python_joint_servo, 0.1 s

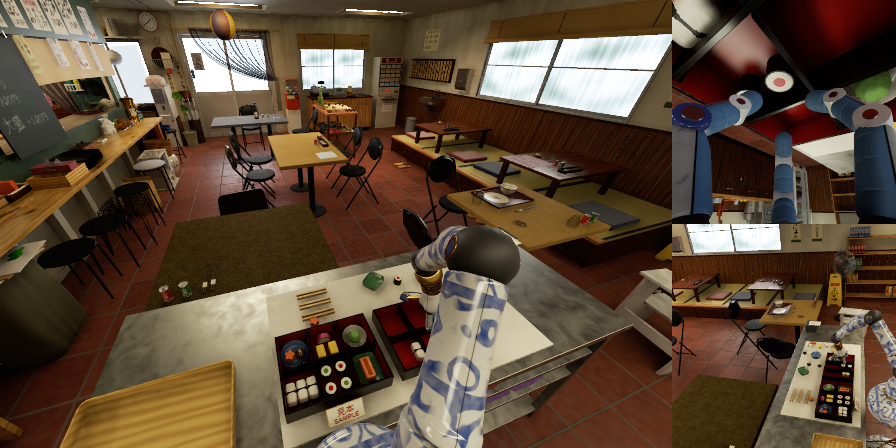R joints 48 40 16 101 -43 50 62, 390 -354 894, -22 -29 -93, 42 -89 17, 45, tips 0 -30 147, 26 15 147, -26 15 147. Torso joints 555. Base. Camera 24 122 1599, 79 -27 -55, -32 -95 0
arm.servo_j([0.846, 0.706, 0.287, 1.755, -0.759, 0.876, 1.082])
arm.gripper.move(0.045)
arm.move_thumb(0.000, -0.030, 0.147)
arm.move_index(0.026, 0.015, 0.147)
arm.move_middle(-0.026, 0.015, 0.147)
torso.move(0.555)
base.move(0.000, 0.000, 0.000)

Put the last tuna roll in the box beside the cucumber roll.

arm.servo_j([1.013, 0.783, 0.475, 1.604, -0.615, 0.840, 0.741])
arm.gripper.move(0.047)
arm.move_thumb(0.000, -0.031, 0.147)
arm.move_index(0.028, 0.016, 0.147)
arm.move_middle(-0.028, 0.015, 0.147)
